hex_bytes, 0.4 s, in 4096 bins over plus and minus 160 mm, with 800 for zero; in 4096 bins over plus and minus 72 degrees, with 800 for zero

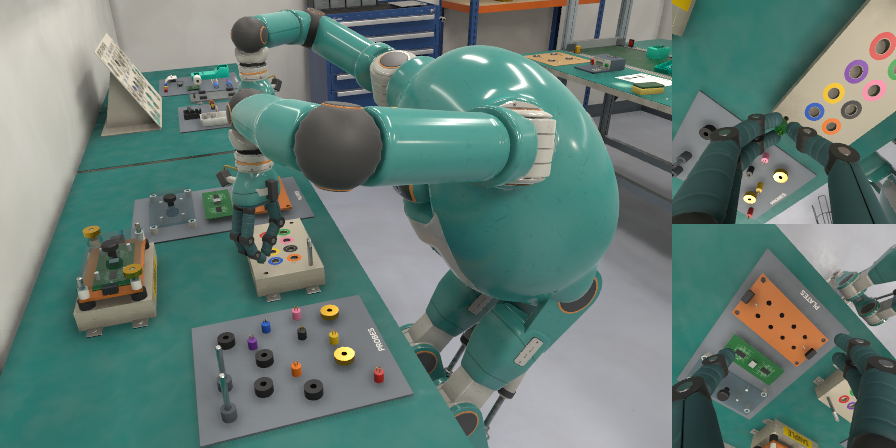R -185 407 1177, 0 100 0, 87 0 -50, 110, tips 0 -64 146, 12 63 147, -12 63 147. L -148 467 806, -3 100 -6, 60 7 79, 4, tips 0 11 146, 12 -10 146, -12 -11 147. Base. Camera 1347, -2 46 89, 100 5 0

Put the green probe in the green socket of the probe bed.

800800800800800800214800800800800800800800800800A26C0F7C67FD7EB6F8FFF800800800800800800800800800800800800
